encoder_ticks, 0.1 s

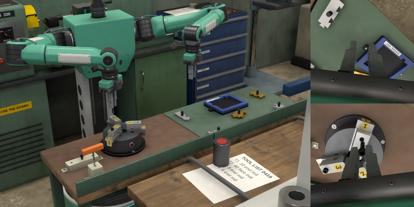R joints 105 37 -101 101 -79 86 -152, 583 -150 167, 1 0 -100, -57 82 0, 12. L joints 113 60 -106 117 -78 89 -88, 501 293 183, -1 0 -100, -59 81 0, 20. Torso joints 638. Camera 2175 -732 937, -82 40 -42, 45 89 -3
3240,2464,904,3200,1148,3025,323,12,3338,2729,840,3381,1165,3056,1045,20,638

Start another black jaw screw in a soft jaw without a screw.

3234,2466,902,3202,1142,3020,324,9,3338,2729,840,3381,1165,3057,1045,20,638
